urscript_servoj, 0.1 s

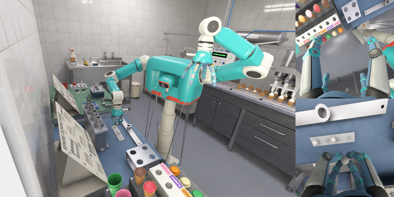R joints 54 40 -67 96 65 -83 48, 436 -173 132, 1 0 -100, 96 29 1, 16, tips 0 -14 123, 15 0 123, 0 16 122, -15 0 123. L joints 100 77 -59 99 -63 115 -37, 390 322 572, 0 0 -100, 0 -100 0, 126, tips 0 73 123, 73 0 123, 0 -73 123, -73 0 123. Torso joints 553. Base. Camera 1037 540 736, -73 -56 -39, -63 77 8
servoj([0.9487, 0.6927, -1.1743, 1.6753, 1.1286, -1.4554, 0.8308]) # right
rq_move(222) # right
set_thumb([0.000, -0.014, 0.123]) # right
set_index([0.015, 0.000, 0.123]) # right
set_middle([0.000, 0.016, 0.122]) # right
set_ring([-0.015, 0.000, 0.123]) # right
servoj([1.7430, 1.3489, -1.0237, 1.7354, -1.1004, 2.0056, -0.6544]) # left
rq_move(0) # left
set_thumb([0.000, 0.073, 0.123]) # left
set_index([0.073, 0.000, 0.123]) # left
set_middle([0.000, -0.073, 0.123]) # left
set_ring([-0.073, 0.000, 0.123]) # left
set_torso([0.553])
set_base([0.000, 0.000, 0.0000])

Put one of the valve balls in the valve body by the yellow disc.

servoj([1.0304, 0.7107, -1.1139, 1.6471, 1.2173, -1.5283, 0.7931]) # right
rq_move(252) # right
set_thumb([0.000, -0.005, 0.118]) # right
set_index([0.001, 0.000, 0.116]) # right
set_middle([0.000, 0.003, 0.116]) # right
set_ring([-0.002, 0.000, 0.116]) # right
set_base([0.000, 0.000, 0.0001])
